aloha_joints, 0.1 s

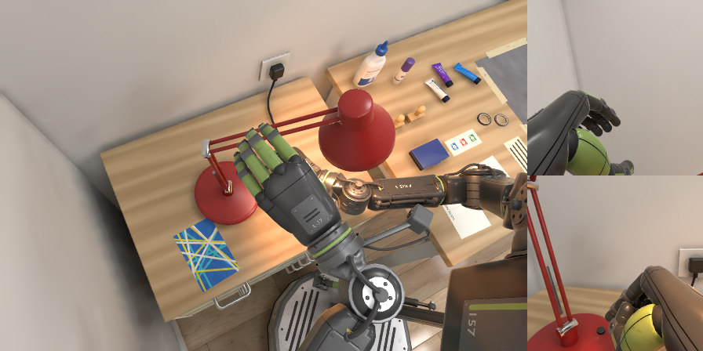R joints -16 31 -15 114 -45 -38 119, 467 -278 835, 75 27 -60, 58 -70 41, 0, tips 21 45 81, 17 48 125, 6 44 74, -10 40 66, -22 39 60. L joints 82 10 -82 118 -5 -73 102, 456 -173 1192, 57 -65 -50, -62 7 -78, 47, tips 15 -15 124, 21 -78 126, 4 -78 125, -12 -78 121, -28 -80 109. Torso joints 436. Camera 448 49 1646, 2 -36 -93, -94 -31 11
[1.437, 0.175, -1.423, 2.062, -0.082, -1.271, 1.787, 0.49, 0.015, -0.015, 0.124, 0.021, -0.078, 0.126, 0.004, -0.078, 0.125, -0.012, -0.078, 0.121, -0.028, -0.080, 0.109, -0.277, 0.536, -0.255, 1.988, -0.794, -0.664, 2.072, 0.00, 0.021, 0.045, 0.081, 0.017, 0.048, 0.125, 0.006, 0.044, 0.074, -0.010, 0.040, 0.066, -0.022, 0.039, 0.060, 0.436]

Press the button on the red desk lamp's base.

[1.438, 0.176, -1.422, 2.060, -0.080, -1.269, 1.787, 0.49, 0.015, -0.015, 0.124, 0.021, -0.078, 0.126, 0.004, -0.078, 0.125, -0.012, -0.078, 0.121, -0.028, -0.080, 0.109, -0.413, 0.555, -0.224, 2.136, -0.822, -0.706, 2.073, 0.00, 0.021, 0.044, 0.081, 0.017, 0.048, 0.125, 0.006, 0.043, 0.075, -0.010, 0.040, 0.066, -0.023, 0.039, 0.060, 0.436]
